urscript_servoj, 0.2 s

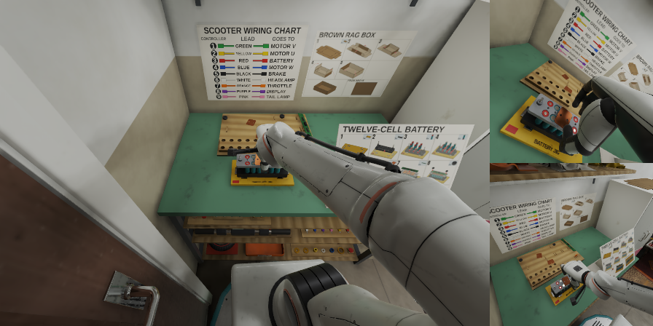R joints -12 -24 142 -47 24 45, 509 58 112, 19 -3 -98, 98 -9 19, 31, tips 23 30 158, 23 103 159, 9 62 106, -14 57 94, -31 55 85. Torso joints 371. Base. Camera 18 152 635, 66 -4 -75, -5 -100 0
servoj([-0.2088, -0.4135, 2.4705, -0.8226, 0.4154, 0.7770])
rq_move(197)
set_thumb([0.023, 0.030, 0.158])
set_index([0.023, 0.103, 0.159])
set_middle([0.009, 0.062, 0.106])
set_ring([-0.014, 0.057, 0.094])
set_little([-0.031, 0.055, 0.085])
set_torso([0.371])
set_base([0.000, 0.000, 0.0000])

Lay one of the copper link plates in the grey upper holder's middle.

servoj([-0.2442, -0.3977, 2.4774, -0.9961, 0.4647, 1.0089])
set_ring([-0.015, 0.057, 0.094])
set_little([-0.030, 0.055, 0.085])
